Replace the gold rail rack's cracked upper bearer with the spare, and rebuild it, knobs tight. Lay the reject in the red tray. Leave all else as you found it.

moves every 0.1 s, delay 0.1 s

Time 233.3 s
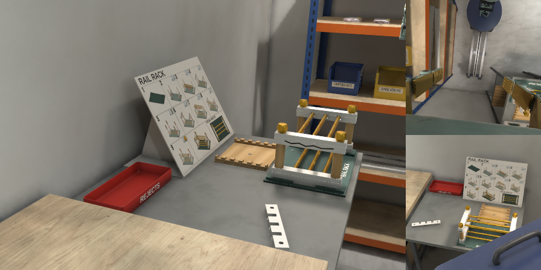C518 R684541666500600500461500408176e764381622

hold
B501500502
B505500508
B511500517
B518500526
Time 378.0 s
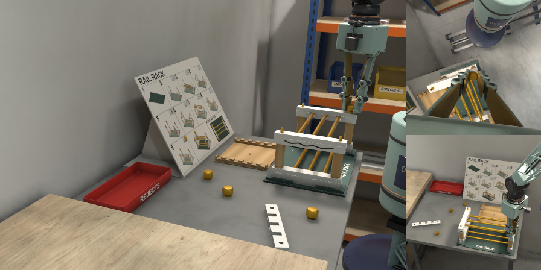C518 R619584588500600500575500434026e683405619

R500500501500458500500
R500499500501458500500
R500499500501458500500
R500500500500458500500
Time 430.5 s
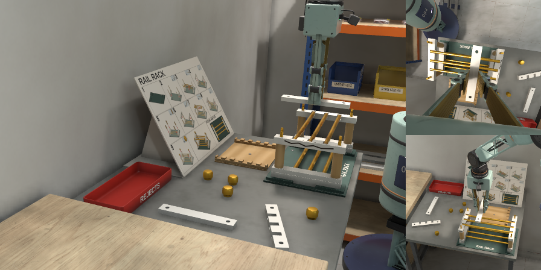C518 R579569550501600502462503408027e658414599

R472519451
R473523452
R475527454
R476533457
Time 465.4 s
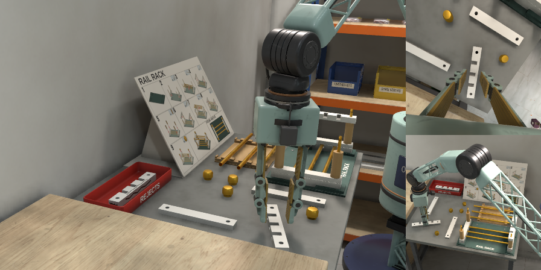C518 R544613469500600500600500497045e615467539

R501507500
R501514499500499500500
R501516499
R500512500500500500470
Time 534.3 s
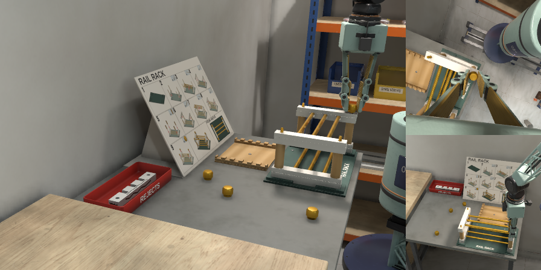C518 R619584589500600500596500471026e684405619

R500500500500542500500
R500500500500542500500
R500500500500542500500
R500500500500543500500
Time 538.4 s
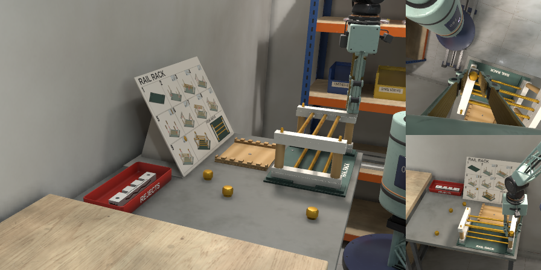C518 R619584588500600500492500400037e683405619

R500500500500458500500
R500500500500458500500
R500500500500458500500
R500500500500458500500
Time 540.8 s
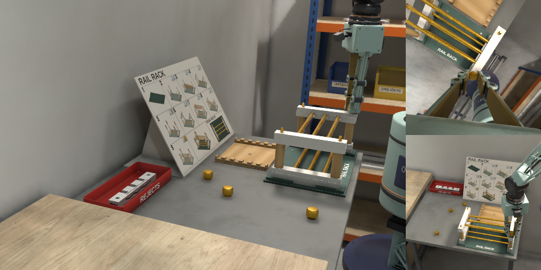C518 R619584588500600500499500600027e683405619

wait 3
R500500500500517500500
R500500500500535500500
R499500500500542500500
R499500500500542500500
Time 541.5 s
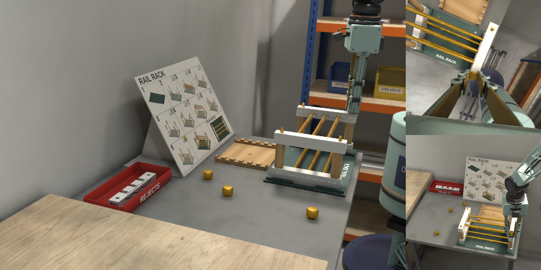C518 R619584588500600500531500595026e683405619

R500500500500542500500
R500500500500543500500
R500500500500542500500
R500500500500542500500
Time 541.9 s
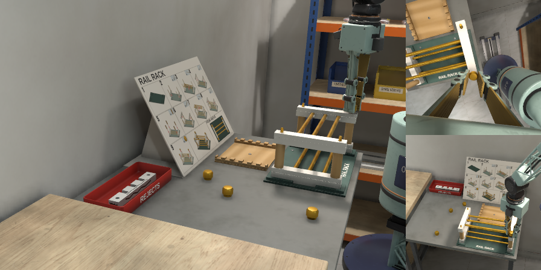C518 R619584588500600500576500565026e683405619

R500500500500542500500
R500500500500542500500
R500500500500542500500
R500500500500542500500
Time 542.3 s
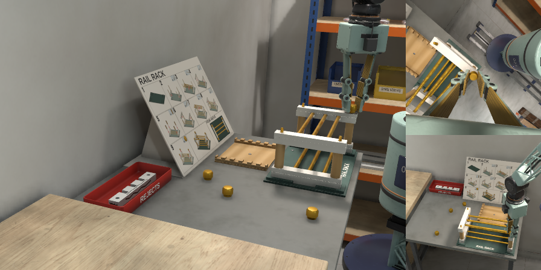C518 R619584588500600500600500502026e683405619

R500500500500542500500
R500500500500542500500
R500500500500542500500
R500500500500543500500
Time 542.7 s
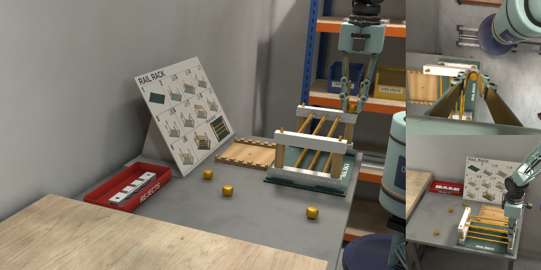C518 R619584588500600500587500450026e683405619

R500500500500543500500
R500500500500542500500
R500500500500542500500
R500500500500542500500
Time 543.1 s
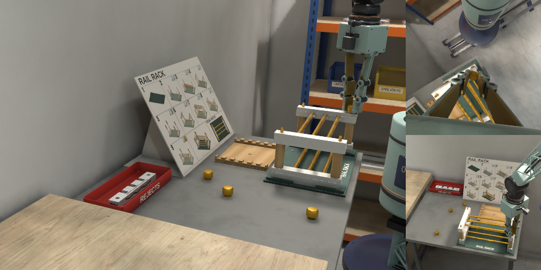C518 R619584588500600500534500406026e683405619

R500500500500542500500
R501500500500542500500
R501500500500542500500
R500500500500542500500
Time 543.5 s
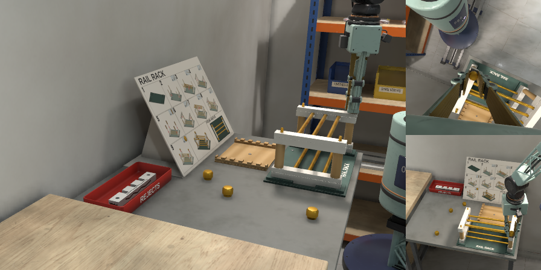C518 R619584588500600500473500404026e683405619

R500500500500542500500
R500500500500542500500
R500500500500542500500
R500500500500542500500
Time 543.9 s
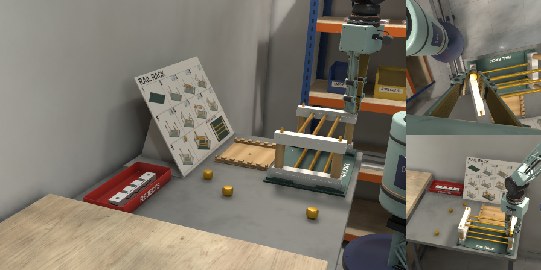C518 R619584588500600500422500437026e683405619

R500500500500542500500
R500500500500542500500
R500500500500542500500
R500500500500542500500
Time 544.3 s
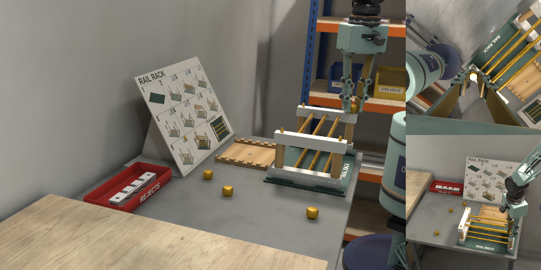C518 R619584588500600500401500486026e683405619

R500500500500542500500
R499500500500538500510
R499500500500523500500
R500500500500508500500
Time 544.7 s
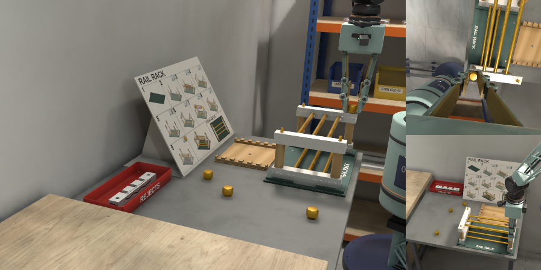C518 R619584588500600500413500549026e683405619

R500500500
hold
hold
hold
hold
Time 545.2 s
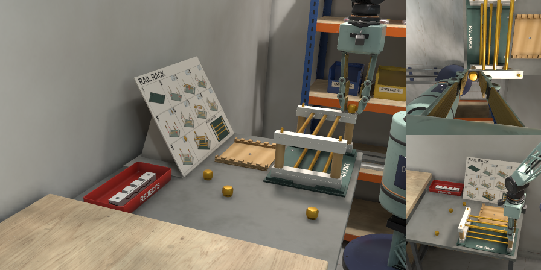C518 R619584588500600500414500551037e683405619

R500500500500483500500
R500500500500466500500
R500500500500458500500
R500500500500457500500
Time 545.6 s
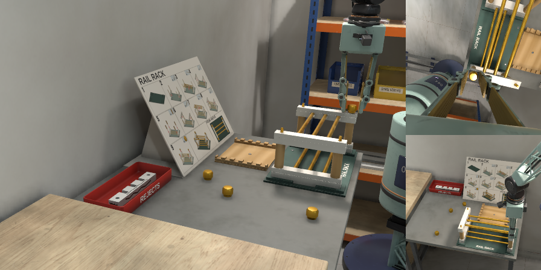C518 R619584588500600500402500522037e683405619

R500500500500457500500
R500500500500458500500
R500500500500458500500
R500500500500458500500
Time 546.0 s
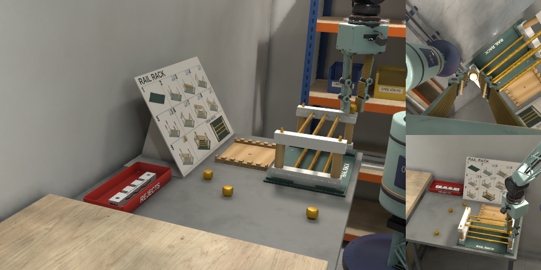C518 R619584588500600500412500453037e683405619

R500500500500458500500
R500500500500458500500
R500500500500458500500
R500500500500458500500
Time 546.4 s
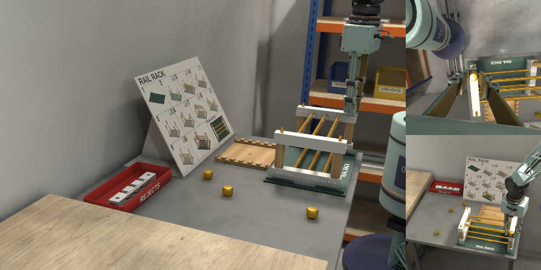C518 R619584588500600500455500411037e683405619

R500499500500458500500
R500499500500458500500
R500500500500458500500
R500501500500458500500
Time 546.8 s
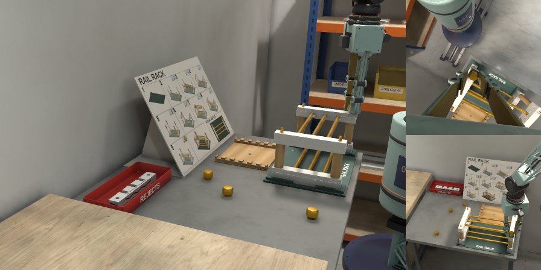C518 R619584588500600500516500401037e683405619

R500500500500458500500
R500499500500458500500
R500500500500458500500
R500500500500458500500
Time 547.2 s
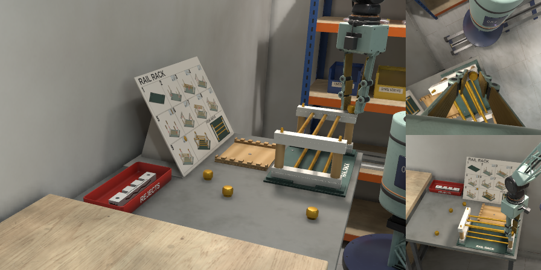C518 R619584588500600500564500424037e683405619

R500500500500458500500
R500500500500458500500
R500500500500458500500
R500500500500458500500
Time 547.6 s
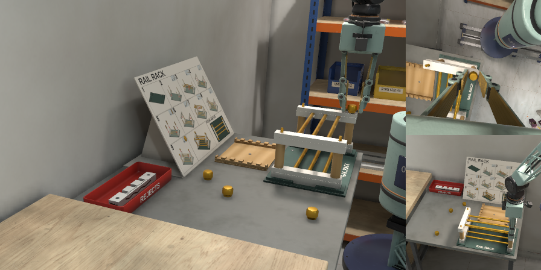C518 R619584588500600500598500483037e683405619

R500500500500458500500
R500500500500458500500
R500500500500458500500
R500500500500458500500
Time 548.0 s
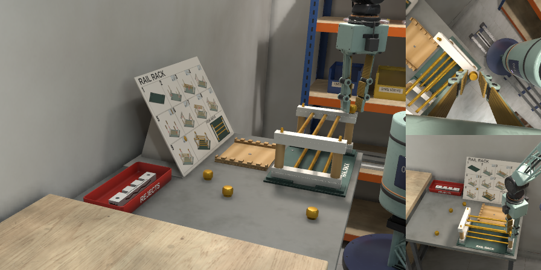C518 R619584588500600500590500543037e683405619

R500500500500458500500
R500500501500458500500
R500499500500458500500
R500500500500458500500
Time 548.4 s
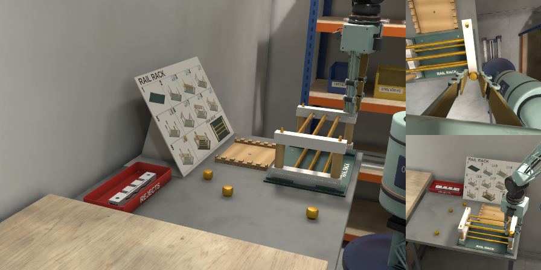C518 R619584588500600500548500588037e683405619

R500500500500458500500
R500500500500463500478
R500500500500478500500
R500500500500492500500
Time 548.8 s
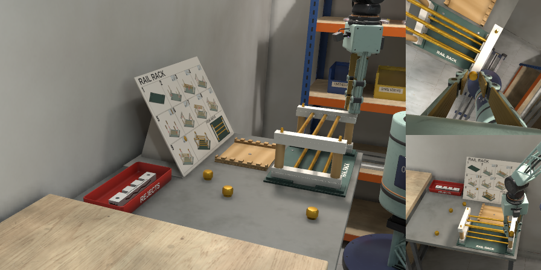C518 R619584588500600500500500600034e683405619

hold
hold
hold
hold
R500500500500517500500
